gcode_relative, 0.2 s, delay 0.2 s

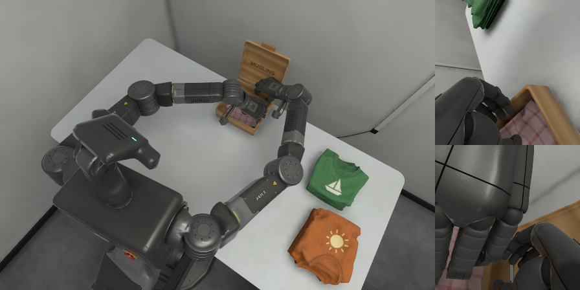R 703 -168 93, 24 20 -95, 22 94 25, 29, tips 15 25 125, 21 69 125, 4 69 125, -12 70 122, -27 71 109. L 598 -158 93, 39 17 -90, -4 98 17, 30, tips 15 -25 124, 21 -69 125, 4 -69 125, -13 -70 122, -28 -72 109. Base. Camera 23 -295 1072, 36 19 -91, 44 -90 -1

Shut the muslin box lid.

T1 G91 G1 X-4.6 Y-3.3 Z18.4 A0.0 B0.0 C0.0 S29.7
T2 G91 G1 X-4.4 Y-3.2 Z18.4 A0.0 B0.0 C0.0 S29.5
